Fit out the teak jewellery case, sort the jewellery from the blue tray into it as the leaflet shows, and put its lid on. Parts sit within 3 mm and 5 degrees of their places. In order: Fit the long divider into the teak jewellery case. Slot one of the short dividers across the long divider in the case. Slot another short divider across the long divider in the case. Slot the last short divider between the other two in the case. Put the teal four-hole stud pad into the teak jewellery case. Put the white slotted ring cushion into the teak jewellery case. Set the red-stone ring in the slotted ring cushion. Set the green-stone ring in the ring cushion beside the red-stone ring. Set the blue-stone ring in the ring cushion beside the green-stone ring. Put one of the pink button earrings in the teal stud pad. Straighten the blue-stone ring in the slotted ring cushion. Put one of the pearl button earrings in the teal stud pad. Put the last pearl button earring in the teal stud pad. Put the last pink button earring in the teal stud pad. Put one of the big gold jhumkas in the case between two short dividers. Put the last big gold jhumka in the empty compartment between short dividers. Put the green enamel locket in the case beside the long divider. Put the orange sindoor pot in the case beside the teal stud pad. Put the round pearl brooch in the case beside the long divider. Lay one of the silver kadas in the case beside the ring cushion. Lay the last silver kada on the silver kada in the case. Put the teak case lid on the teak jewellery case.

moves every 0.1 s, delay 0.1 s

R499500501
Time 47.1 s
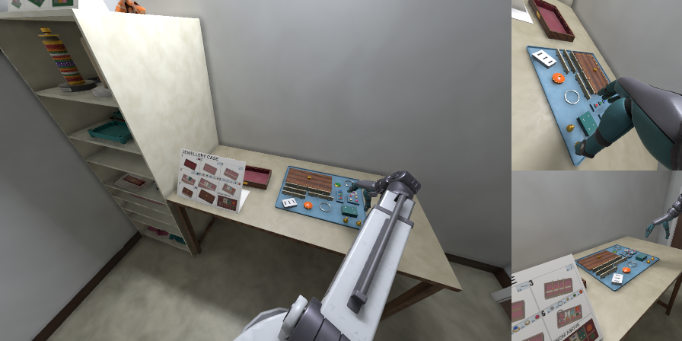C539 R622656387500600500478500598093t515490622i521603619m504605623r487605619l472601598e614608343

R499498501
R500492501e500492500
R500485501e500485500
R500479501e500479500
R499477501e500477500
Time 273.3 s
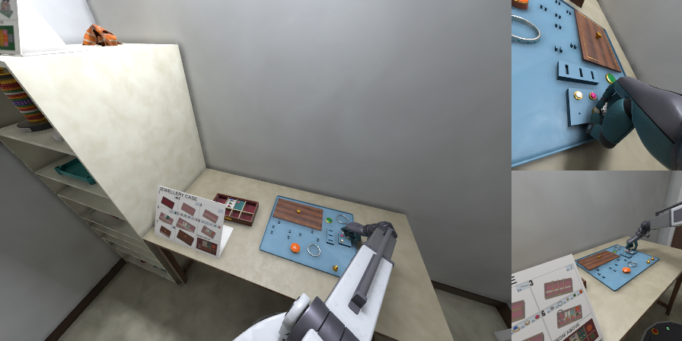C539 R633730378500600499447501585000t518535604i519559604m507533578r492529571l483530562e633670343

R499495500i501495497m500499496r500499496l501500497
R499494501t500501499i501496498m500500497r500500496
R500494501t499500499i500497498m500501499r500501498l500501501
R499495501m500501501l500501503
R499497500m500501503r500501501l500501504
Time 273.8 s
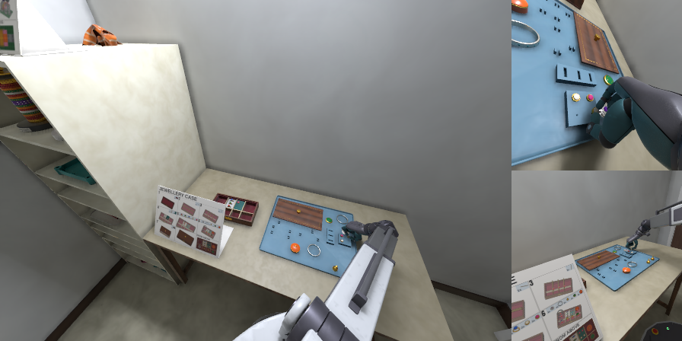C539 R633728378500600499447501585000t518536604i519559604m507532574r492528567l484530559e632668343

Rm500501503
hold
hold
R499496501m500500501r499500500l500500502
R499491501
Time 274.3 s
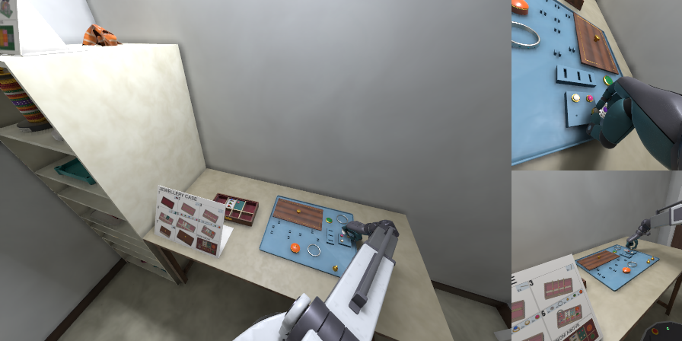C539 R632727378500600499447501585000t518535604i519559604m507533577r492530569l483531561e632667343

R496481502
R491473504
R476474509500499500500
R460480513
R450489516500498500500
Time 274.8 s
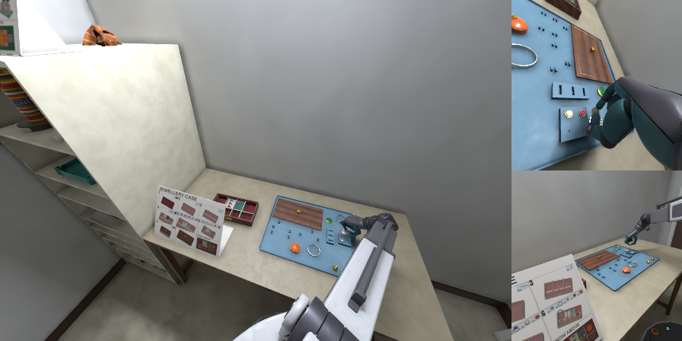C539 R625716381500600499446501584000t518535604i519559604m507533577r491530570l482531562e628658344

R448497517
R447500518500498501500
R447500518501498501500t500502499m500500499r500500498l501500500
R447501518501498500500i501496498m500500498r500500497l501500499
R446501518t500503499m500500497r500500496l501500498
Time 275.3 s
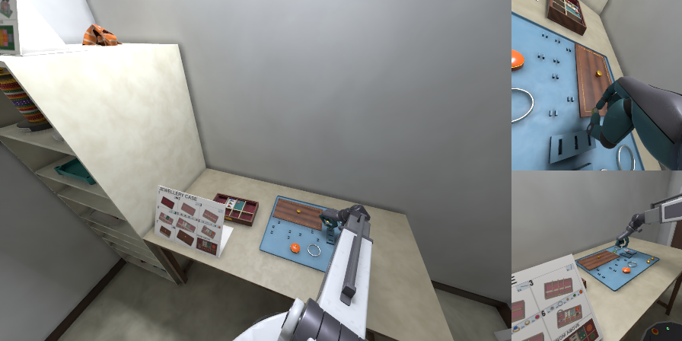C539 R598714390501600499443501582000t518535604i519559604m507533577r492530570l483531562e604655350

R447500518500498501500t500503498m500499496r500499496l501500497
R447500517m500499496r500500496
R447500517501498501500t500505497i501494497m500500496r500500496l501500498
R447500518501498501500m500500497r500500496
R447500518501498501500
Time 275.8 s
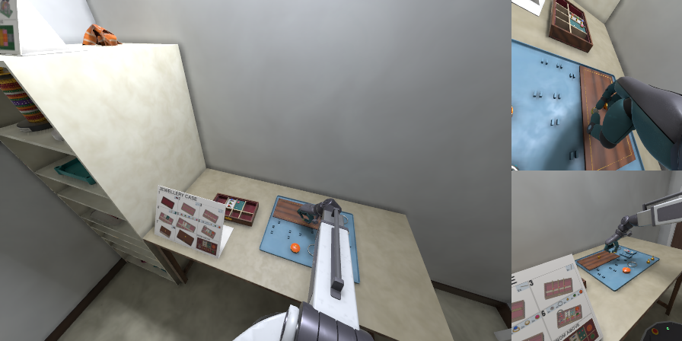C539 R569714399501600499440501580000t518535604i519559604m507533571r492529566l483531558e581655358

R447501518501498501500
R447501518500498501500
R447500518500498501500
R448500518501498500500
R447500518501498500500
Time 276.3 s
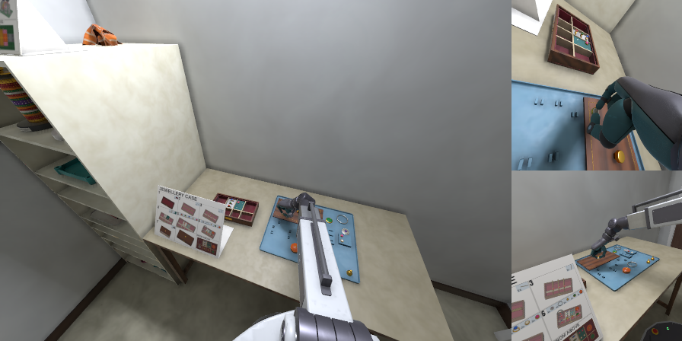C539 R541714409501600499437501578000t518535605i519559604m507532570r492529565l483531557e558655366

R447500518501498501500
R448500518
R447500518500498501500
R447500518500498501500
R448500519501498501500
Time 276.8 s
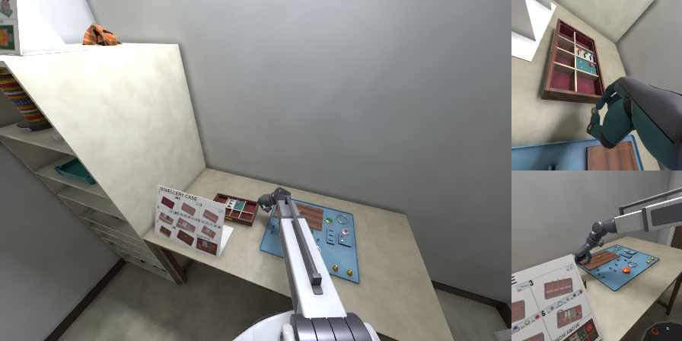C539 R512714418501600499435501576000t518535605i519559604m507532570r492529565l483531557e536656376

R448500518501498501500
R447500518
R449502518500498501500
R459508515
R472514511
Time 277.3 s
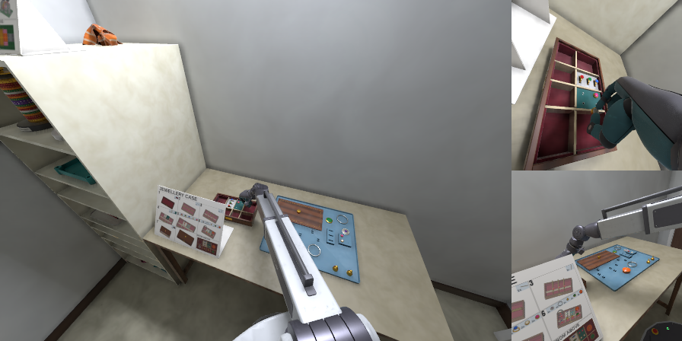C539 R487714427500600499432501574000t518535605i519559604m507532570r492529565l483531557e513657386

R485513506
R494509503
R498505501t501504497i501495497
R500502501t500503498i500497498m500500502r500501499l501500502
Rt500502498m500500504r500501502l501500504
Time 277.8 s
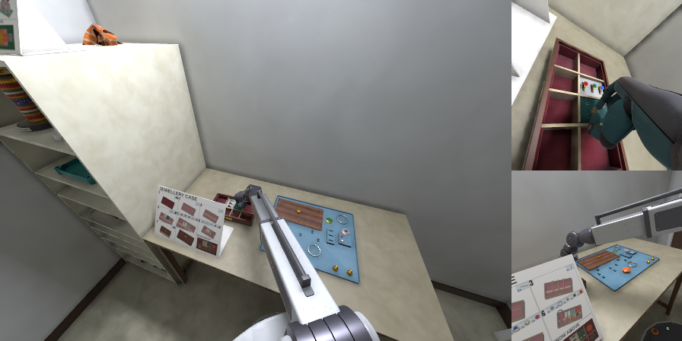C539 R479720430500600499432500573000t518535605i519559604m507532570r492529565l483531557e506661389

Rm500501506r499501503l500500505
Rr499500503
hold
Rm500500502r500500501l501501503
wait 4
R502500500
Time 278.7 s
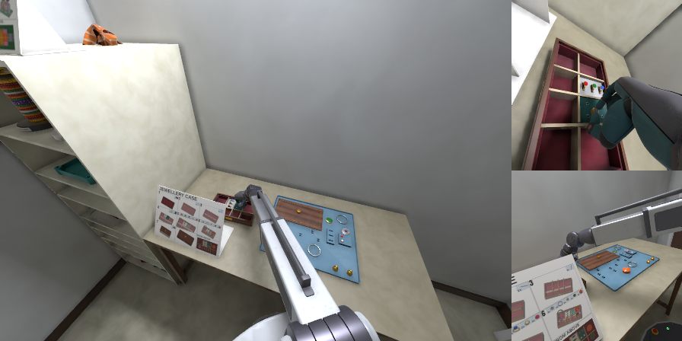C539 R479720430500600499432500573000t518536604i519559604m507533577r492530570l483531563e506662389

hold
hold
hold
R500501501
R501504501
R502505500
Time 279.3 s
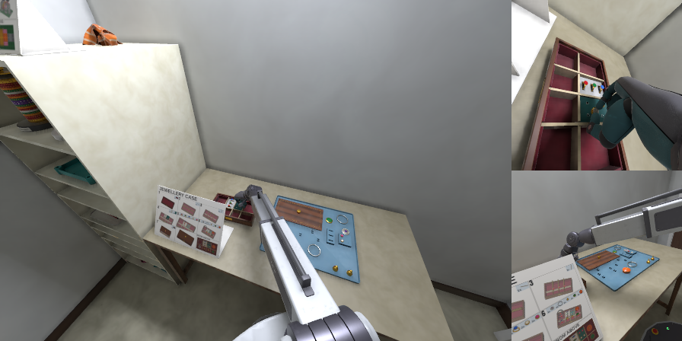C539 R479720430500600499432500573000t518536604i519559604m507533577r492530570l483531563e506662389

R502505500
R501505500
R501505500
R501504500
hold
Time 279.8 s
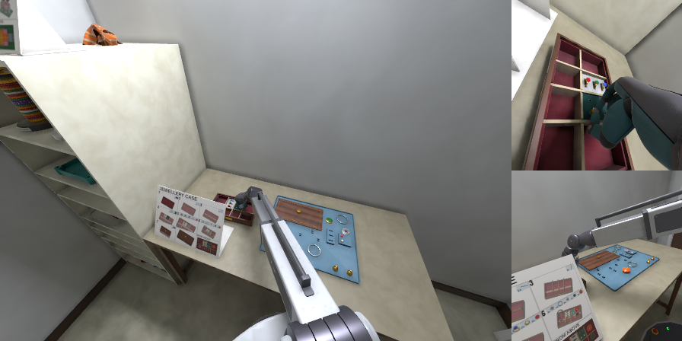C539 R480723430500600499432500573000t518536604i519559604m507533577r492530570l483531563e506664389

R500502501
R501502501500500499500
hold
hold
R500500501
